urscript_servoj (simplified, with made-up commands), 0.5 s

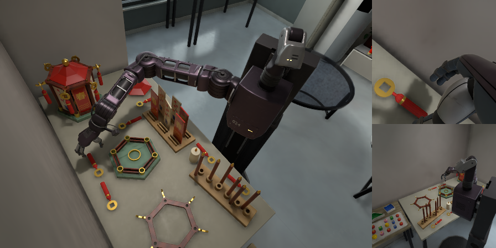R joints 83 79 -93 89 66 -50 40, 510 -466 105, -1 0 -100, 94 -34 -1, 61, tips 13 2 105, 20 74 105, 5 77 105, -9 34 56, -18 32 50. Torso joints 609. Base. Camera 741 21 910, -57 -25 -78, -54 83 12
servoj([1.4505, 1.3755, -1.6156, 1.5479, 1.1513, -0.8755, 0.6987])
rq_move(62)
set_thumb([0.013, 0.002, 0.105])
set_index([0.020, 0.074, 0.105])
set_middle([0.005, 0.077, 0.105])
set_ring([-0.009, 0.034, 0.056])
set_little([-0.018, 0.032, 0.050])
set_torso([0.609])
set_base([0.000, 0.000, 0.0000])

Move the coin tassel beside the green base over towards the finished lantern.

servoj([1.3327, 1.2986, -1.6453, 1.4284, 1.1027, -0.7204, 0.7404])
rq_move(148)
set_thumb([0.013, 0.016, 0.105])
set_index([0.020, 0.060, 0.105])
set_middle([0.005, 0.062, 0.105])
